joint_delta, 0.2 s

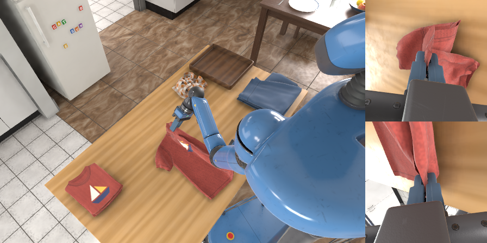R joints -38 -7 112 37 -89 26, 281 112 59, -20 61 -77, 23 -73 -64, 7. L joints -9 23 86 -38 -112 10, 556 271 115, -3 58 -81, 24 -78 -57, 7. Torso joints 703. Base. Camera -169 560 1213, 54 -25 -80, -45 -89 -2

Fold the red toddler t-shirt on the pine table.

R515496494541512483501 L496497514454490471501 B500500500
